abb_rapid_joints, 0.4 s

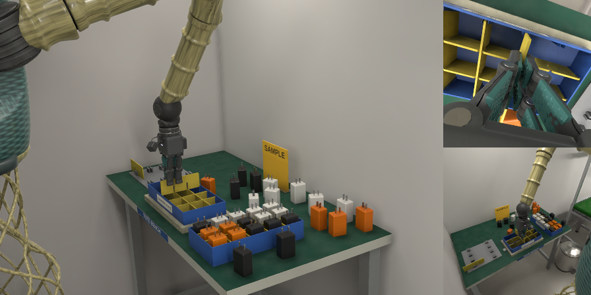R joints 112 28 24 122 -103 -34 109, 557 -193 101, 0 0 -100, 35 94 0, 2. Torso joints 845. Base. Camera -499 -1354 674, 71 64 -29, 66 -75 -5
MoveAbsJ [111.9,27.8,24.3,121.5,-102.7,-33.8,109.0], vmax, fine, tool0;
g_MoveTo 2.2;
Set_torso [845.4];
Set_base [0.0,0.0,0.0];

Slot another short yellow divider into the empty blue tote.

MoveAbsJ [107.9,27.2,24.4,119.3,-107.1,-32.9,112.2], vmax, fine, tool0;
g_MoveTo 0.0;
